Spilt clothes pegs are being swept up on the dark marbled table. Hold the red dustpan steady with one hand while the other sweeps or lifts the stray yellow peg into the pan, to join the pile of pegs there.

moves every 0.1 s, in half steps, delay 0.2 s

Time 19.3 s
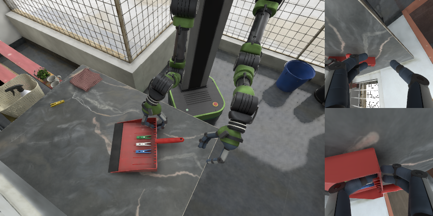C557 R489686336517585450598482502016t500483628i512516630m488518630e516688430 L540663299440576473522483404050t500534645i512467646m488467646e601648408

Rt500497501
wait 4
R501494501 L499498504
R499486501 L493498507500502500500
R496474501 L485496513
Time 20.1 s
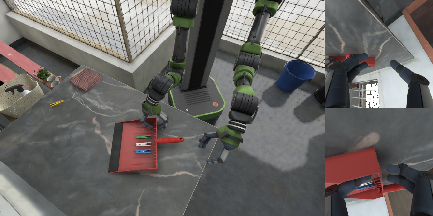C557 R488686337517585451598482502030t500476629i512523630m488523630e516688430 L540663299440576473522483404050t500534645i512467646m488467646e601648408

R494458503 L476496519500504500500
R489438503 L470496521499506501500
R482412502 L469496523500506500500
R460406509 L468496524500506500500
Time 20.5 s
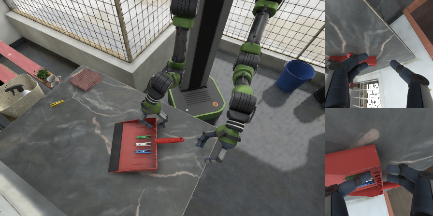C557 R488682337517585450598482502030t500476629i512523630m488523630e515687426 L537663301440576474520483404050t500534645i512467646m488467646e600648409

R429418517 L468496524500506500500
R401446529500506500500t500493500i500507500m500507500 L468496524500506500500
R381474538497518500500 L468496524500506500500
R374494542494532497500 L468494524500506500500
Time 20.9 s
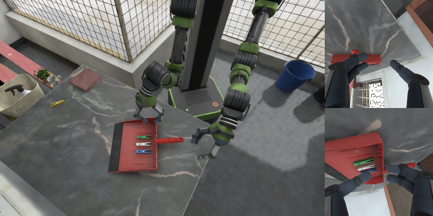C557 R479668338516585450598482502030t500476629i512523630m488523630e507682418 L531663305439576476517483403050t500534645i512467646m488467646e597649411

R372504542493540499500i500503500 L468494524499506501500
R372506542493546499500 L468496524499506501500
R372508542493546499500 L468496524
R372506542493548499500 L468496524500506500500
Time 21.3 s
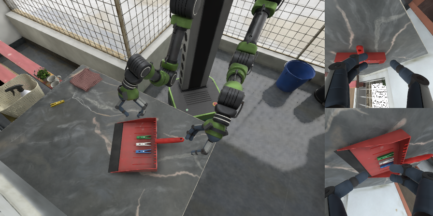C557 R458667344509584446597480485043t500469629i512529630m488529630e500681420 L525662309438575478513482402050t500534645i512467646m488467646e595649412

R372508542493546499500 L468496524500506500500
R370506540494546500500 L469496523500506500500
R370508540494546500500 L469496523500506500500
R372506542496546499500 L468496524500506500500
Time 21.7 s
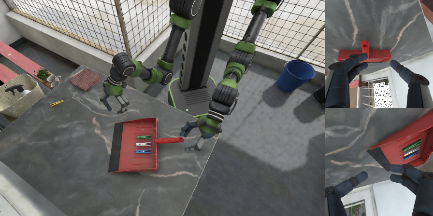C557 R435668351494581442589478460044t500469629i512530630m488530630e493680422 L519662312437575480510482402050t500534645i512467646m488467646e593649413

R372508542497546500500 L468496524500506500500
R372506542497546500500 L468496524500506500500
R373506540497546500500 L469496523
R372506539497546500500 L468496524500506500500
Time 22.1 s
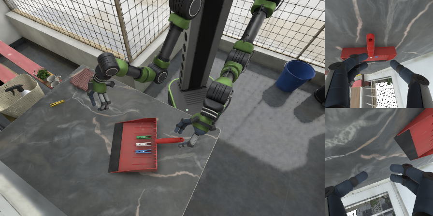C557 R412670358480580444575476439044t500469629i512530630m488530630e484676422 L514662316437576482507482402050t500534645i512467646m488467646e590649414

R372506539499544501500 L468496524
R372506539499544501500 L472496520500506500500
R370506540500544503500 L479496516
R372506542500546503500 L489496511
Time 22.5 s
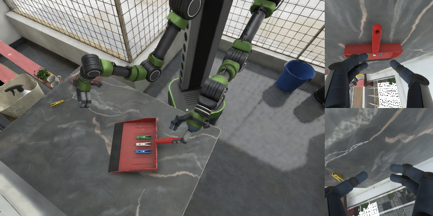C557 R390671364466580450556475421044t500469629i512530630m488530630e475670421 L508662320437576484504482402050t500534645i512467646m488467646e588648415

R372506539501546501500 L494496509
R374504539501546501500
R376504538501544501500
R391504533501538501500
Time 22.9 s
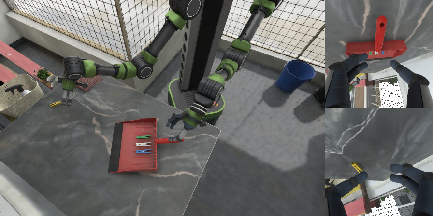C557 R367673371454580461534475409044t500469629i512530630m488530630e463659419 L505661321436576485502483402050t500534645i512467646m488467646e587648416

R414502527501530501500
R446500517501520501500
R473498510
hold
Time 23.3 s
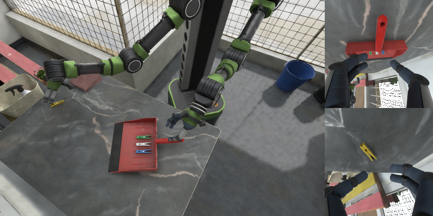C557 R348674376446580473514476404044t500469629i512530630m488530630e453645417 L505661321436576485502483402050t500534645i512467646m488467646e587648416

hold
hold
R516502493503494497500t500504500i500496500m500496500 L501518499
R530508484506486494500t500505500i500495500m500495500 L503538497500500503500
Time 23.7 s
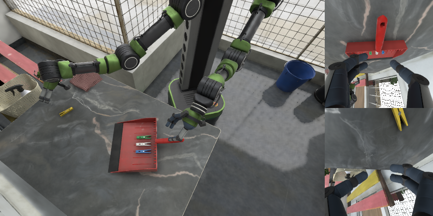C557 R346674377445580475511477403044t500469629i512530630m488530630e452643417 L505661321436576485502483402050t500534645i512467646m488467646e587648416

R547514473510478490500t500505500 L504564493
R555518467513470487500t500501500i500500501m500500501 L504574490
R556518466514466486500t500503499i500498500m500498500 L503570491
R552520470515464484500t500502500i500497500m500498500 L501556493t500496500i500504500m500504500
